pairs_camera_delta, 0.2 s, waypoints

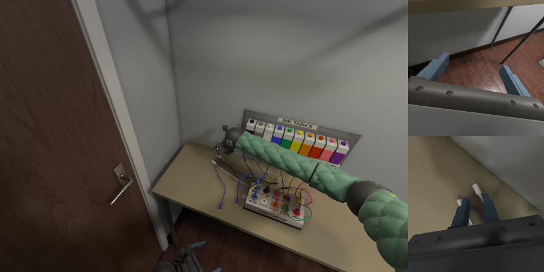R 95 89 1060, -21 41 89, 89 -30 34, 26. L 21 476 766, 74 8 67, 52 55 -65, 100. Base. Camera 1673, 0 -76 -65

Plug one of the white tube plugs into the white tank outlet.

R: position x=-6 y=+13 z=+32 rotation rx=-0.2 ry=+0.0 rz=-0.3 | L: position x=+1 y=+0 z=+0 rotation rx=+0.0 ry=-0.4 rz=-0.3 | base forward=+0 left=+0 turn_left=+0.0
